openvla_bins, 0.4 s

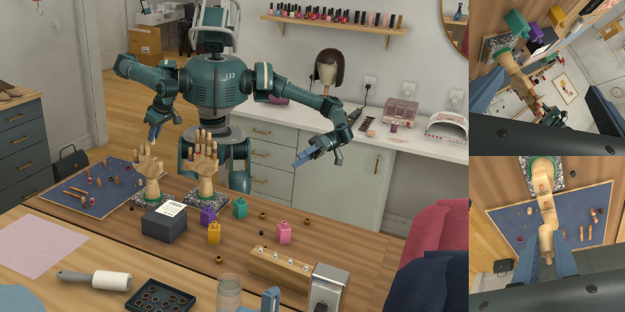R -293 -69 1633, -33 76 56, -46 39 -80, 17. L 235 16 1663, -85 49 -20, 5 -30 -95, 100. Base. Camera 960, 3 -89 -45

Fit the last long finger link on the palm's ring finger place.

128 139 129 128 128 127 0 128 128 128 128 128 128 231 128 128 128
